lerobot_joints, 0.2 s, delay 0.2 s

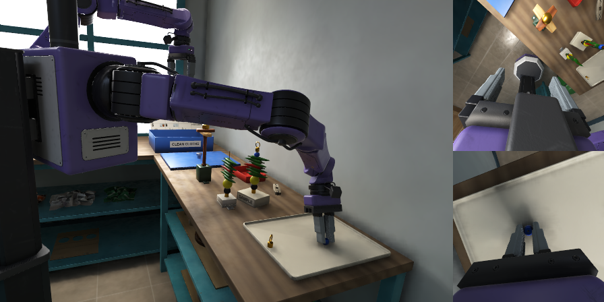R joints 85 62 64 70 -70 -92 -12, 476 -548 22, -23 -29 -93, -78 62 0, 20. L joints 153 3 31 72 17 -104 61, 523 92 444, 0 0 -100, 0 -100 0, 94. Torso joints 764. Base. Camera -279 -709 426, 80 56 -23, 58 -81 6
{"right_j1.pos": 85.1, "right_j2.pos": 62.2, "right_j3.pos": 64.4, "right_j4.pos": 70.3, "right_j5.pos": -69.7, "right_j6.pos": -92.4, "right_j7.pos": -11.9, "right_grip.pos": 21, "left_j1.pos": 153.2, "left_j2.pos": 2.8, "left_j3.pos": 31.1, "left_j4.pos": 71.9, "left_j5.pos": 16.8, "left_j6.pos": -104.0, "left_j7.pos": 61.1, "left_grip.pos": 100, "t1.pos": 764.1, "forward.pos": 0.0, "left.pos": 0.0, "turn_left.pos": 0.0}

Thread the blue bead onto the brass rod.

{"right_j1.pos": 92.4, "right_j2.pos": 64.7, "right_j3.pos": 66.9, "right_j4.pos": 79.8, "right_j5.pos": -64.5, "right_j6.pos": -105.9, "right_j7.pos": -0.4, "right_grip.pos": 14, "left_j1.pos": 153.1, "left_j2.pos": 2.9, "left_j3.pos": 31.1, "left_j4.pos": 72.1, "left_j5.pos": 16.6, "left_j6.pos": -103.6, "left_j7.pos": 60.9, "left_grip.pos": 100, "t1.pos": 765.6, "forward.pos": 0.0, "left.pos": 0.0, "turn_left.pos": 0.0}
